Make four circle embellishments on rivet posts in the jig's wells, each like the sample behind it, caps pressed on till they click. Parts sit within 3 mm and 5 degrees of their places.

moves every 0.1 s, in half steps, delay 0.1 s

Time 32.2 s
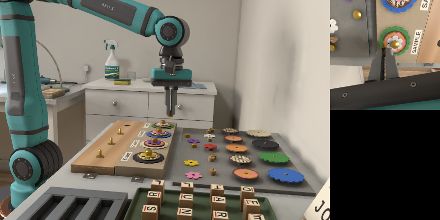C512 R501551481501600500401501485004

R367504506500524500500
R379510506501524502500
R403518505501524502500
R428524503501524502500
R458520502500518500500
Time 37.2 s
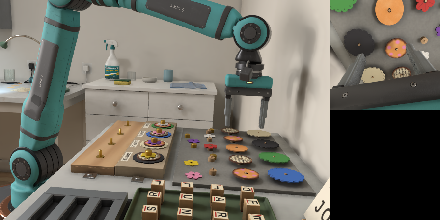C512 R555552452500600501400500509075

R565540478
R536534488
hold
hold
hold
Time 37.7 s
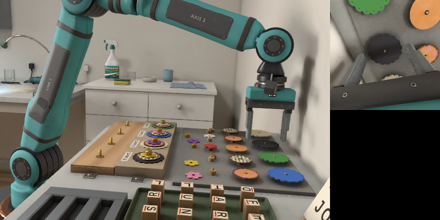C512 R565558448500600500400500509075

hold
R501508502
R501518502
R501520502
R498516501
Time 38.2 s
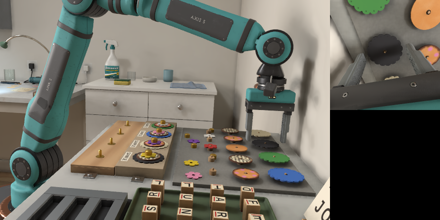C512 R565560448500600500400500509075

hold
R498502501
hold
R500498500500500500488
hold
